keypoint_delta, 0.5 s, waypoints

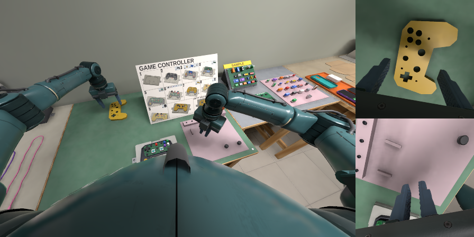R 118 450 279, 0 100 0, 79 0 -61, 15. L -376 478 485, 0 100 0, 96 0 29, 80. Base. Head 0 52. Camera 535, 0 78 62, 100 0 0

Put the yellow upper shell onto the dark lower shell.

R500500500 L497546501496501497504501499 B500500500
